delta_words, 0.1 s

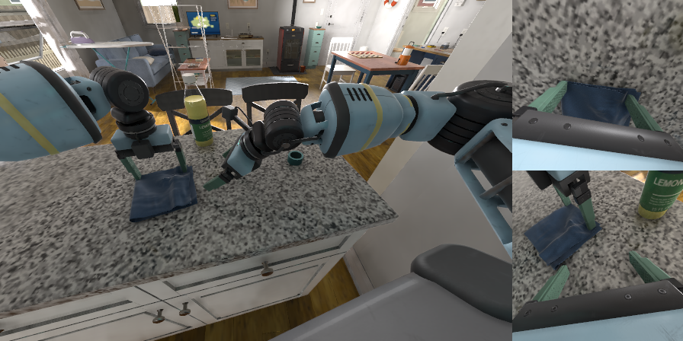R -96 303 325, -70 69 18, 24 -1 97, 110. L -256 317 334, -2 100 0, 96 2 26, 106. Camera 1253, 0 69 73, 100 0 0

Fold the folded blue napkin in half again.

R right 0 L left 3 down 3 tipright 1 close 1
